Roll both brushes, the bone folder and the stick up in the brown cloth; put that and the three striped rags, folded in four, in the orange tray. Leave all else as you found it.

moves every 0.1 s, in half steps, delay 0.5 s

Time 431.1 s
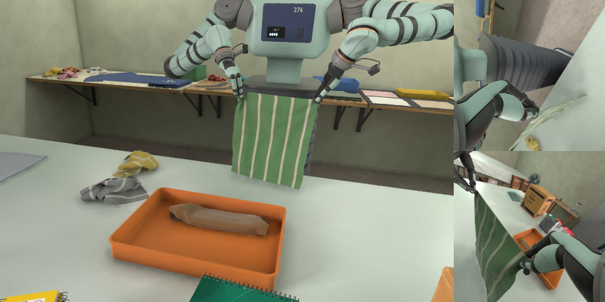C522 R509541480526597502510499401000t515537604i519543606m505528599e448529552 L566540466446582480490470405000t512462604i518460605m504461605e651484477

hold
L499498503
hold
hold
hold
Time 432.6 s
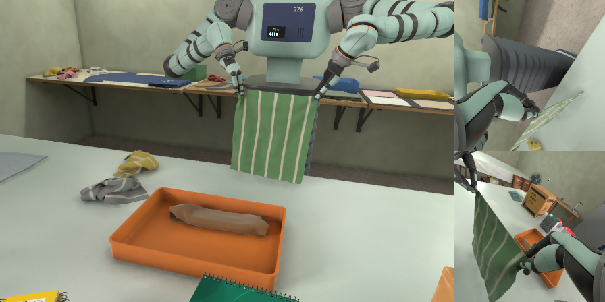C522 R509540482526597503510500401000t515537604i519543606m505528599e448529552 L566539467446583482488472405000t512463604i518460605m504461605e651483476

hold
hold
hold
hold
hold
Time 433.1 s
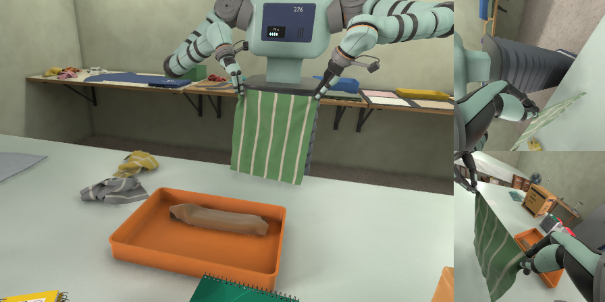C522 R509540482526597503510500401000t515537604i519543606m505528599e448529552 L566539467446583482488472405000t512463604i518460605m504461605e651483476

hold
hold
hold
hold
hold
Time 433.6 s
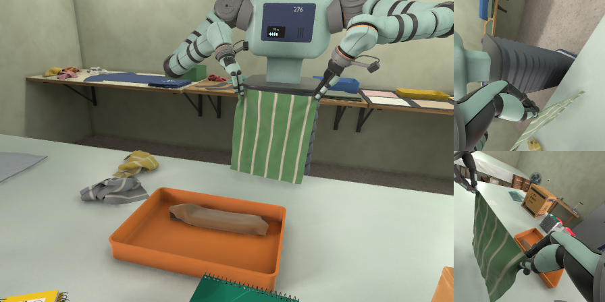C522 R509540482526597503510500401000t515537604i519543606m505528599e448529552 L566539467446583482488472405000t512463604i518460605m504461605e651483476

hold
hold
hold
hold
R498494490 L497496493498500501500
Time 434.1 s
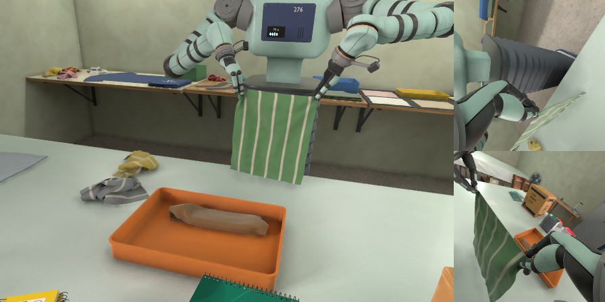C522 R509540482526597503510500401000t515537604i519543606m505528599e448529552 L566539467446583482488472405000t512463604i518460605m504461605e651483476

R495494476497502499500 L493494479496498500500
R492494464496502500500 L491494467494496500500
R489492457494500500500 L490494459492496501500
R489492453491500499500 L487494453491496499500e480494489
R488494449491500499500 L487494451489496500500e478494488
R485496448493502499500 L486496450490494502500e478500489
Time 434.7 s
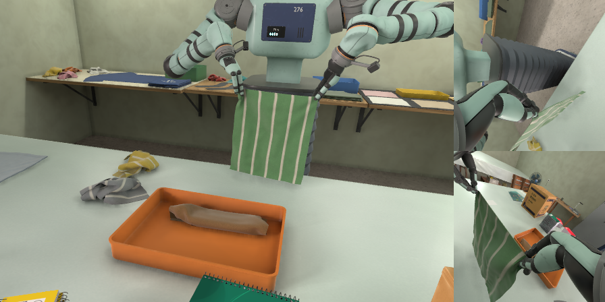C522 R509540481526597503510500401000t515537604i519543606m505528599e448529551 L565539466446582482489471405000t512463604i518460605m504461605e651483476

R485496448493502499500 L487496447490494502500
R485498443491504499500 L485498443488494503500
R483500438489504500500 L484500440488494503500
R487502447492504501500 L486502445490494502500
R489504463494504500500 L490506461493494503500
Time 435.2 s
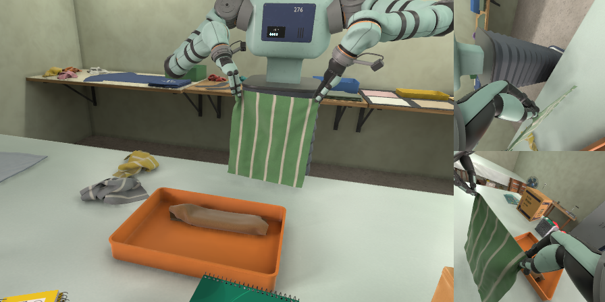C522 R506539468526596498510495401000t515537604i519543606m505528599e450528546 L562538454447581474492465407000t512462604i518460605m504461605e646482474

R497516493500504500500 L497516493499496503500
R505526522504502500500 L507524523504498500500t505470482
R509532537509500501500 L512532539509496501500
R511534543512500502500 L511536543512494502500
R512536540513502501500 L510536541514494503500i495524486
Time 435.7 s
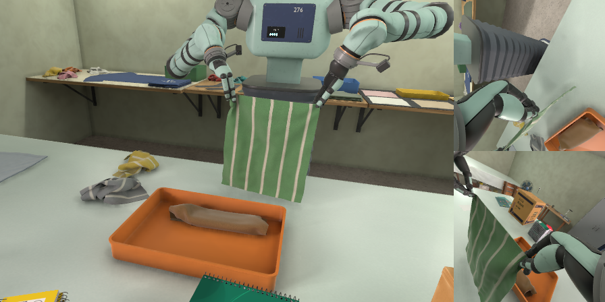C522 R501539452527596491507488401000t515537605i519543606m505528599e453527539 L558538437447577465497457410000t512461604i519459605m504460606e639484471

R512536539513502501500e508518520 L512536540515494505500
R510536539513502499500 L512536540516494502500
R510536539513502499500 L512536539516492502500
R510536541513502501500 L510536541516492502500e514520514
R510536541513502501500 L510536541516492502500e512518513
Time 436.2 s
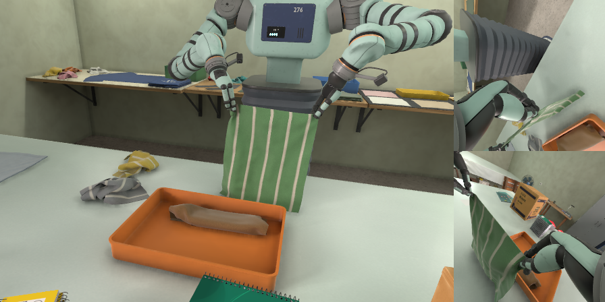C522 R503547456526596495506494400000t515537604i519543606m505528599e454530542 L559546442447578467501461408000t513461604i519458605m504459606e641489472

R510536539513502501500 L510536541516490502500
R510538539513502501500 L510538539516490502500
R509536537513502501500 L511536537514490503500
R508536536513502499500 L511534537513490501500
R509538537513502499500 L512536539513490501500
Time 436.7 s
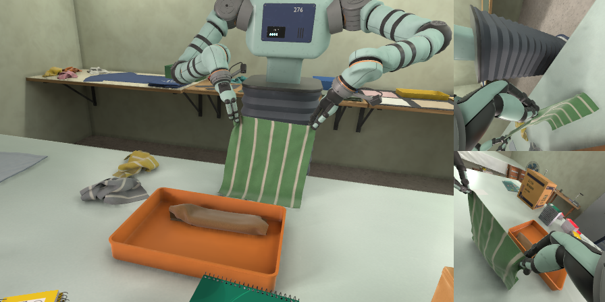C522 R506558467526596507504506400000t515537604i519543606m505528599e456534548 L562557453447581475509476403000t513461604i519458606m504459606e645496476

R510540539513500501500 L510540539513490501500
R509538537513500501500 L510538539513488501500
R507534534513502499500 L510534535512488502500
R507526527509502501500 L509526527507492501500
R504518520507500501500 L506518519504494500500
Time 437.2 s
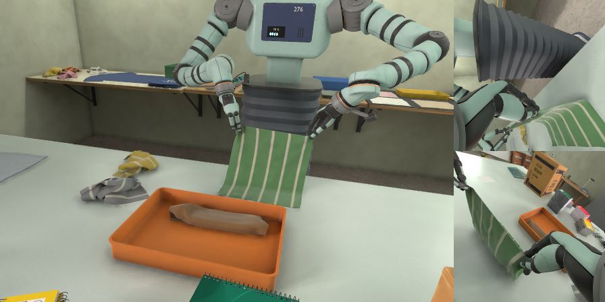C522 R508569477526595518502518402000t515537604i519543606m505528599e457537554 L565568463448583481518490402000t513461604i519458606m504459606e649502481

R502508510504500500500 L503508512504496500500m501513492
hold
L501498502500500500500
hold
Lt506470482
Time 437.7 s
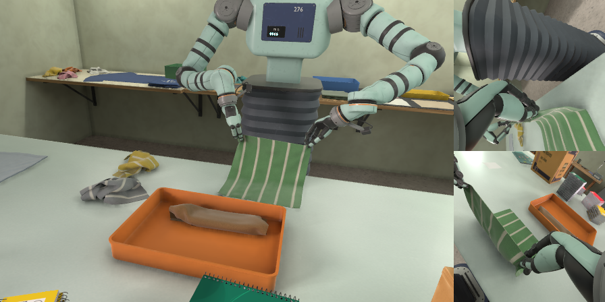C522 R511580487526592528501529404000t515537604i519543606m505528599e459540559 L567579473448584486528501404000t513461604i519458606m504459606e652510486

Li496520488
hold
R499498503
hold
hold
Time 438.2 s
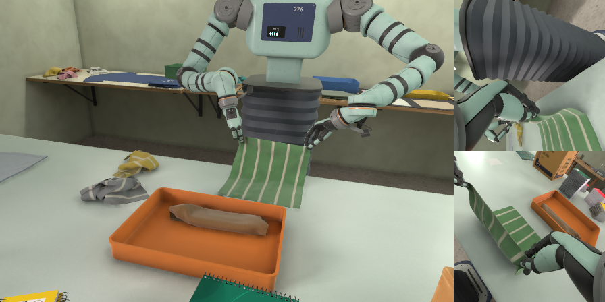C522 R511581488525592530501531405000t515538604i519543606m505528599e459540559 L567580474448584487529503404000t510461604i518462604m502458606e652511487

hold
hold
hold
hold
hold
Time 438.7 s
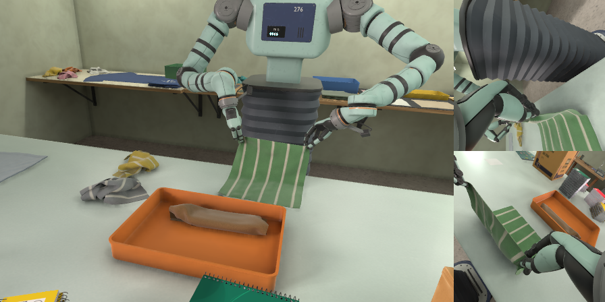C522 R511581488526592530501531405000t515538604i519543606m505528599e459540559 L567580474448584486529503404000t510461604i517466603m502458606e652511487

R501496502e500508500 L501496502e501496493
Re498514496 Le503500492
R499496503e495520493 L501496502e506508493
R498494501e492522490 L498494501e508510492
Re490526487 Le510514492
Re488528486 Le511514491
Re487530484 L499494503e511516489
Re486530482 Le511516491
Re485530480 Le511516489
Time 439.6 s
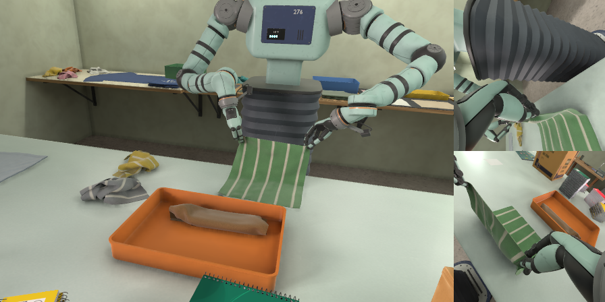C522 R511581488526592530501531405000t515538604i519543606m505528599e459542559 L568580474448584486529502404000t509461604i517466603m502458606e653511486

Re486530477 Le509516490
Re486528477 Le509518490
Re486524477 Le507516491
R499498503e488520481 L501498502e506514493
Re489514485 Le504512494
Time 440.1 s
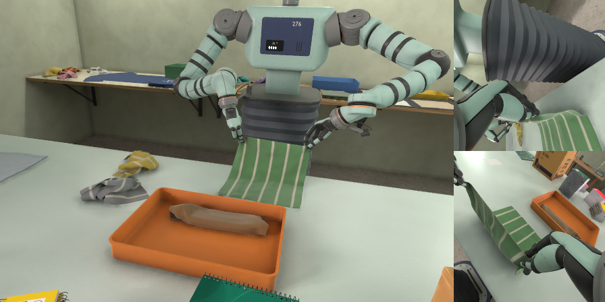C522 R511581488526592530501531405000t515538604i519543606m505528599e456550555 L567580474448584486529502404000t509461604i517466603m502458606e656515484

Re493510488 L499500503e502510495
R501500502 Le501508497
R501500502
L501498502
hold
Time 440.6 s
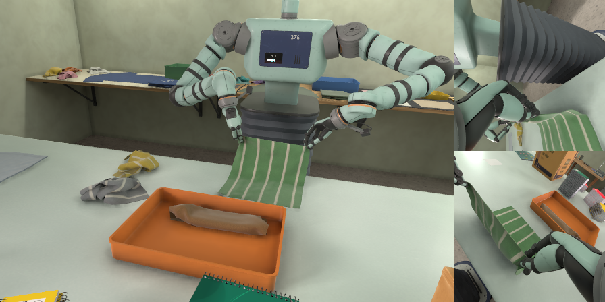C522 R511581488526592530501531405000t515538604i519543606m505528599e452558549 L567580474448584486529502404000t509461604i517466603m502458606e659519481

hold
hold
hold
R499498503
R498498501 L498498501
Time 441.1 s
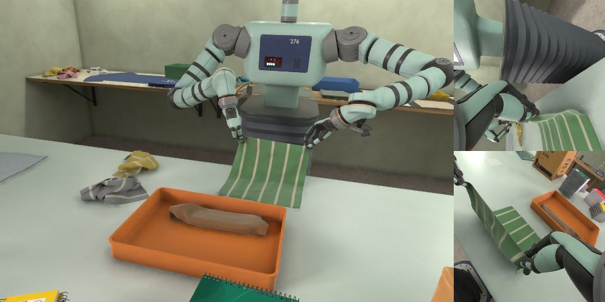C522 R511581488526592530501531405000t515538604i519543606m505528599e451559547 L567580474448584486529502404000t509461604i517466603m502458606e659520481

R496500495500502500500 L497498493502498499500
R492500486500504500500 L493500483503496497500
R490502476500506500500 L489504474505494496500
R486504471500506500500 L487506469505492496500
R484504467498508501500 L486506467505492496500
R484504467498508501500 L486508465506492498500
R485506469500508500500 L486510467504490498500
R486510471500508500500 L489510468502490499500
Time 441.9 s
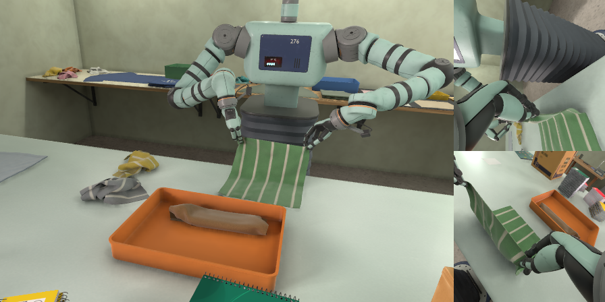C522 R510581486526592530499531405000t515538604i519543606m505528599e451559547 L567580472449585487531503405000t509461604i517466603m502458606e658521480

R486514471500510500500 L487514469503490501500
R485518469500510500500 L486518467503490501500
R485520469500510500500 L486520467503490501500e477514492
R486522471500510500500 L487522469503490503500e475514493
R487524473500508500500 L490524471503490503500
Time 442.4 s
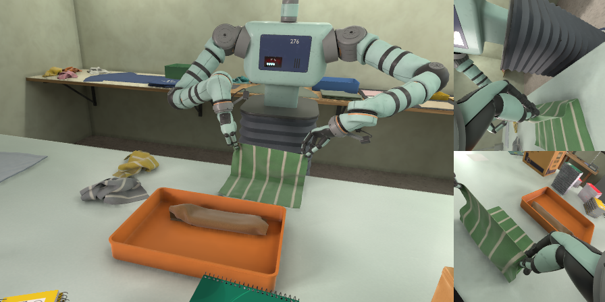C522 R507583478528592528494531405000t515538604i519543606m505528599e452558543 L563583463452587488537508407000t509461604i517466602m502458606e652524476

R487524475500508500500 L491524473501490502500
R488528477500508500500 L490528476503490501500
R487532479500506500500 L490532476503490501500i498513491
R490534480500506500500 L493532477503490501500
R491532482500508500500 L493532479503492501500
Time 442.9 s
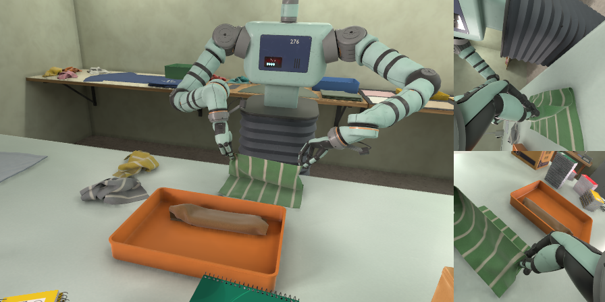C522 R503589468531591527485533407000t515538604i519543606m505528599e455559540 L559589452452587487546512412000t509459603i517468601m502457607e645528474

R489532485500508500500 L492532482503492501500e471536508
R490532487500506500500 L494532485503492501500e471536510
R493532488500506500500 L497532486503490501500e470532510
R492530490498508501500 L497530486503490501500e470530512
R493524494498506501500 L497526493502492499500e473524509
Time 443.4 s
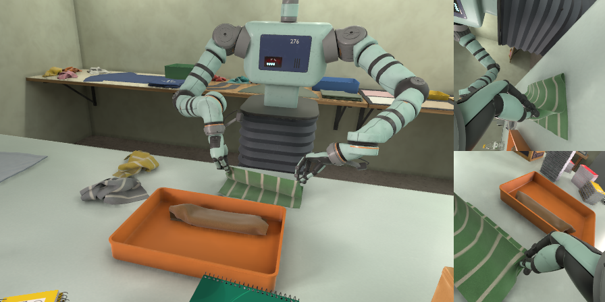C522 R500598461533591526479534408000t515538604i519543606m505528599e459560538 L556598445452587486553516417000t509459603i517469601m502457607e638535474

R496518495500504500500 L498518494e482514503
R497508499 L501508497500498500500
hold
hold
L503496503
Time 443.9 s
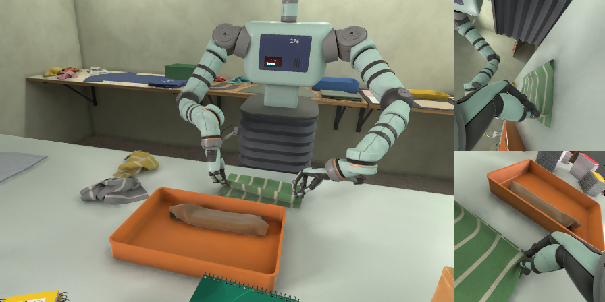C522 R498607457535591525474534410000t515538604i519543606m505528599e462562537 L554607440452587486558520421000t509458603i517469601m502456607e630543476

R496496502 L505496507
L506496510
R497496499 L507496512
R497494499 L506496510
L507496506
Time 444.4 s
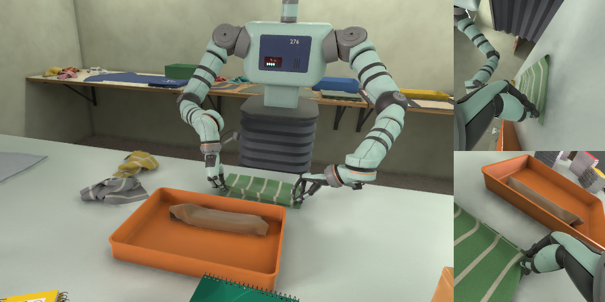C522 R497610456535590524472535410000t515538604i519543606m505528599e463562536 L554610439452587486560521423000t509458603i517469601m502456607e627545477

R496494502i495471483 Lt507474484i498512492m503516491
Rt501525485i497480489m499506501 Lt506484491i499503498m502509494
R496494502t499502497i499500499m499517505 Lt504505500i501487504m501496498
R496494500t498484500i499513499m498526506 L504496500t503521502i501475504m501488498
Rt498481501i500517500m498524505 Lt503525503i501476503m502487498
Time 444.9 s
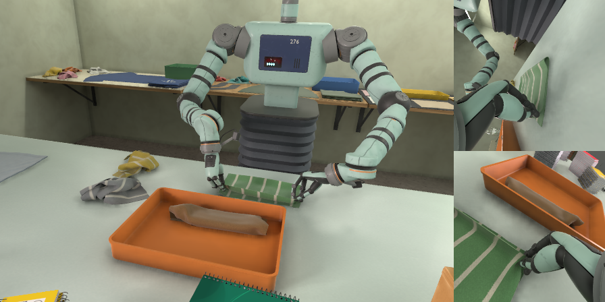C522 R497610455535590524472535410000t515538604i519543606m505528599e463562536 L554610441452587486560520423000t509458603i517469601m502456607e630545478

R498496501t498480500i499515498m501522502 L502496499t504528503m502489498
R497494499498500501500t499491501i500506500m501510501 L501496497t501512501i500491501m501496499
R496494495496500502500t500498500m501503500 L504494494t500502500
R491496489494500502500t500500501i500500501m500501500 L505494487t499500500i499497500m500499500
R484496476487500505500 L510496472m500499501
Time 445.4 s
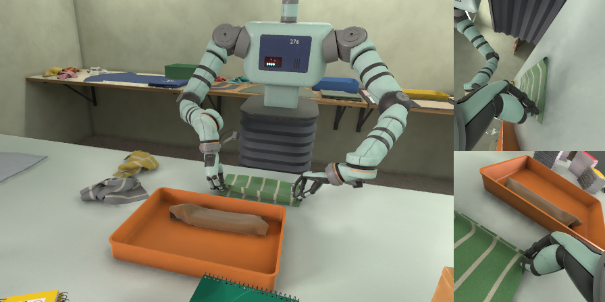C522 R496609455535591524472535410000t515535603i518548606m503541603e462562536 L555610441452587486560520423000t510459601i518462602m502449606e631545478

R481494469481500506500m500501500 L514496462e462500492
R479492476481500506500t500500499 L517494467500498500500e468504496
R479488487485500506500t500499499i500501499m500501500 L514488477499496498500t500503500i500497500m500497500e482502499
R481478497487498505500t500495499i500505499m500505500 L515476485501492497500t500505500i500495500m500495499e504496498
R483468501486496503500t500495500i500505500 L515466489503488497500e523490497
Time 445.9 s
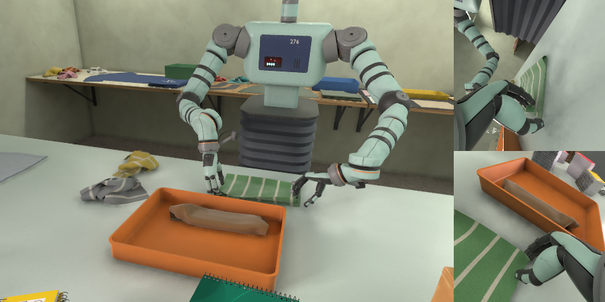C522 R495609453534591522472532410029t513518605i518560606m504560605e462561535 L556609439452587486560520423028t513481604i518441605m504440605e630545477

R482460503488496503500 L514458492505486496500m500498500e531486496
R483458505490496502500 L512456493507484495500e533484497
R484462504494496500500 L508462494505486496500e527484498
R488472503496496502500 L506470498504490498500
R494482502 L504482500
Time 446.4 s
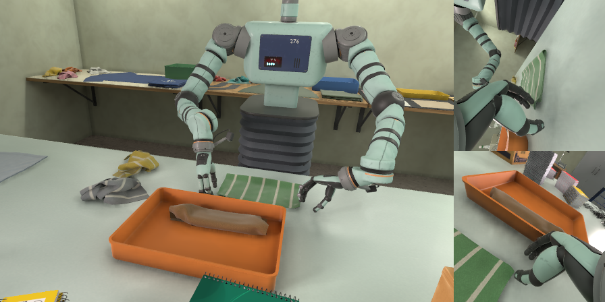C522 R489607447529595508471517406033t513517604i518562605m504562605e460560536 L560607430453587485563521425035t512484604i518437605m504437605e625545476

L501492502500498500500
L501496502
hold
Rt500497500i500502500m500502500
R506496504498494501500t500492500i500508500m500508500 L503494503503496501500
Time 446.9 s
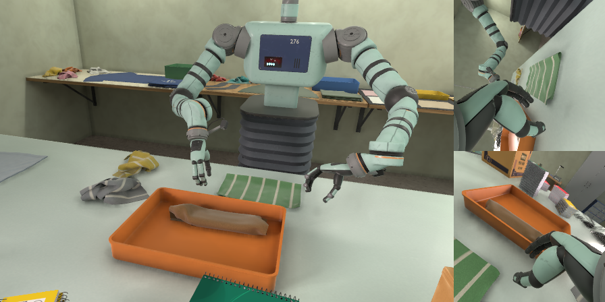C522 R485597447527596501475508404040t513513604i518566605m504566605e455559539 L563597428459590483572521434040t512487604i517435605m504435605e634541476

R510496504499488503500t500487500i500513500m500513500 L505492502505492502500
R516496507499484503500t500487500i500512500m500512500 L508488503506490504500
R518496508497480503500 L510484503507488506500
R523496508497478503500 L513484501509484505500
R525496509498476505500 L514482503511482506500
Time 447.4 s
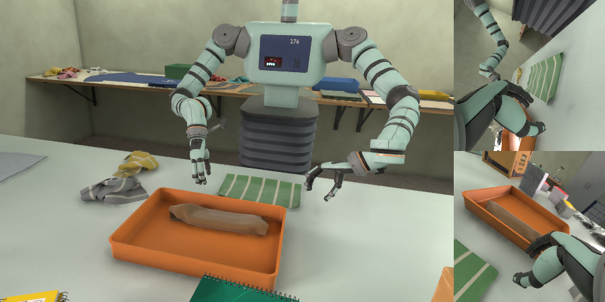C522 R485597447526596501475508403042t513512604i518567606m504567605e455558539 L564597428459590483573521435040t512487604i518435605m504435605e635540476

R526494511496472506500 L514480503512482508500
R528494510496470506500 L516478502514480507500
R531494511498468505500 L517478504516478507500
R531496511498468505500 L519476503516478507500
R533496512495468504500 L519476503514476507500e526506522
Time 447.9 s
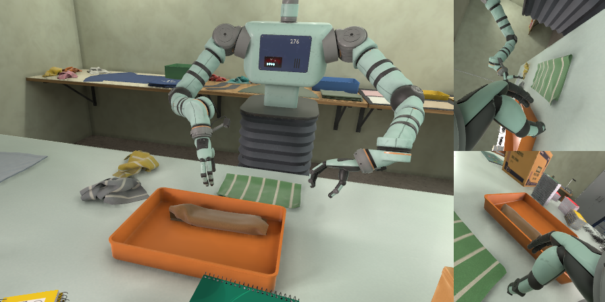C522 R490596448522597504493505400070t512498604i518580606m504580605e454558539 L566594428457589485580529447040t512487604i517435605m504435605e640540478

R533494512495466504500 L519476505516476507500e527508524
R531496513495466504500 L519474505516476508500e527500519
R531496511495468504500 L519474505516478508500
R530496509497470503500 L519474503516478507500
R528496510497472503500 L518476506516478507500
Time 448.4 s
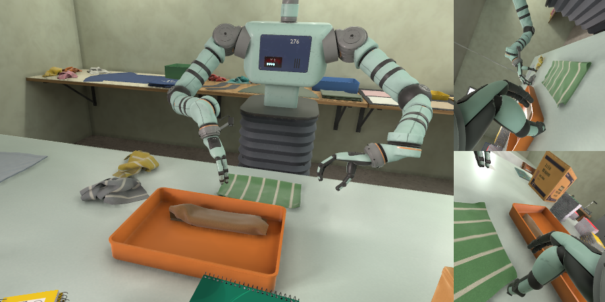C522 R498596451515599506522503402070t512498604i518580606m504580605e453556537 L571588428455588488586540469040t512487604i517435605m504435605e648540482

R529498512497474503500 L518474506516480507500e524498521
R527498513496474502500 L518474506515480505500e522502521
R528500510496472502500 L518474508516480507500
R530502509496470502500 L521472509516480507500
R531504511496468502500 L523472508518478508500
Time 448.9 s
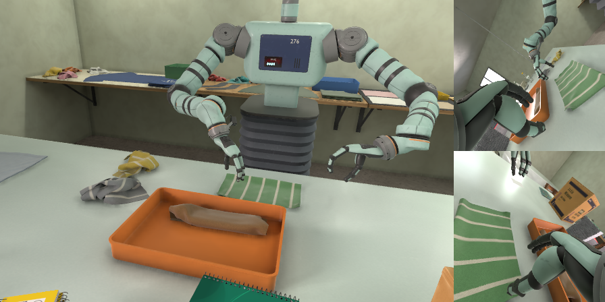C522 R507596454509599506551500414070t512498604i518580606m504580605e453554534 L576582429451587491587549495040t512487604i517435605m504435605e656539488

R531508511496466502500 L522472511518478508500
R531508511494466502500 L522470511518478508500
R531510511496468502500 L522470511521478509500e523488525
R528512510496470500500 L522468512521478509500e523488525
R526512511496472500500 L521468513521478509500
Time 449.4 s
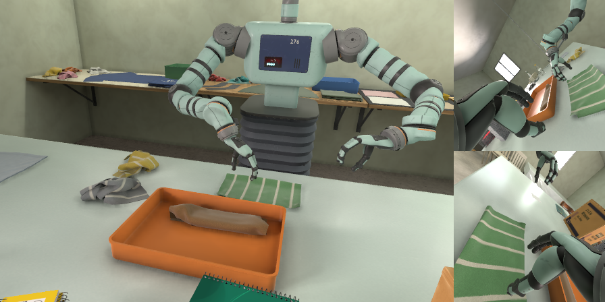C522 R515597456505600504572499431070t512498604i518580606m504580605e455554531 L582575431448585494583552520040t512487604i517435605m504435605e664537494

R523512510496474502500 L518470512521478509500
R518512508498478501500 L518468512520478507500
R514512507498484501500 L516470513520480507500
R509510505498488501500 L513468512520482507500e516470513
R506512504500492500500 L512466513520482507500
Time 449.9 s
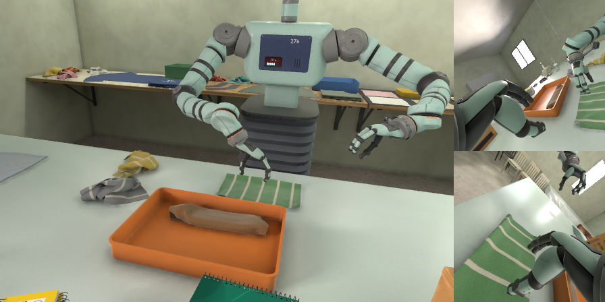C522 R523600459503600501590497456070t512498604i518580606m504580605e459554527 L588567433442582498571551548040t512487604i517435605m504435605e672532501

R503512503500496500500 L512466513522482506500
R502514504500498500500 L510464513524482505500
R502514504500498500500 L510464513522484506500
R501514502500498500500 L507464512522484506500e508460508
R501512502500498500500 L507468512520486507500e505464507
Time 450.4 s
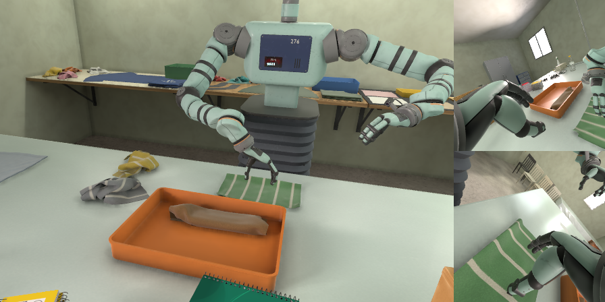C522 R527604460502600499596498472070t512498604i518580606m504580605e463555525 L593559436437578502556544570040t512487604i517435605m504435605e678522505

R499508503 L506474510516488507500e502470504
R499506503 L503482507512492504500e501480502
L502488504
hold
hold
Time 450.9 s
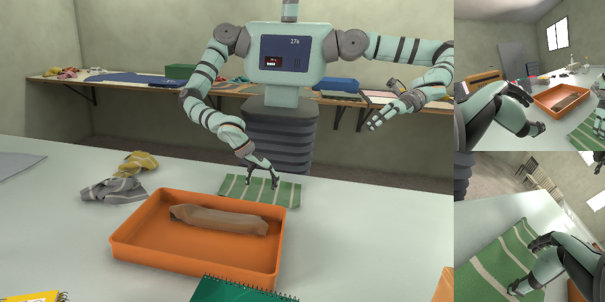C522 R528609460502600500597498474070t512498604i518580606m504580605e466556524 L596550439432573508541529586040t512487604i517435605m504435605e682508508

hold
hold
hold
R497498503 L498496505
hold
L497496503
